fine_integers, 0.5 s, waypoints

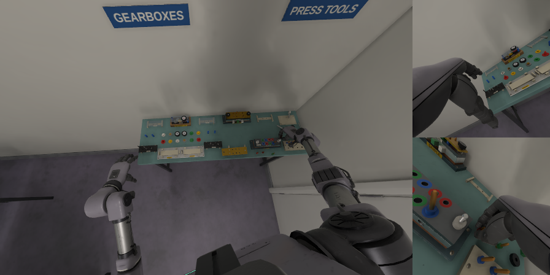R 371 -636 21, 3 0 -100, 99 -12 3, 4, tips 15 37 124, 21 55 125, 5 56 126, -11 40 63, -27 38 56. L 436 276 231, 21 -9 -97, -94 24 -23, 96, tips 15 12 123, 26 -105 124, 5 -106 125, -16 -106 122, -40 -102 103. Base. Camera 212 -19 933, 34 -13 -93, -35 -94 0
37080,-63557,2127,23309,20728,362,391,1538,3696,12423,2115,5534,12535,500,5639,12568,-1140,4044,6309,-2714,3777,5621,43559,27615,23137,-18449,23839,-3042,9600,1502,1198,12309,2592,-10542,12444,500,-10618,12530,-1612,-10635,12167,-3972,-10202,10319,0,0,0

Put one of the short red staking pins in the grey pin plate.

37087,-63550,3425,23309,20727,365,0,1586,4525,12172,2117,5059,12367,500,5124,12363,-1145,4147,5798,-2717,3880,5290,43567,27592,23123,-18450,23839,-3043,9600,1500,1194,12310,2592,-10540,12445,500,-10616,12531,-1612,-10635,12167,-3972,-10201,10319,6,-19,0
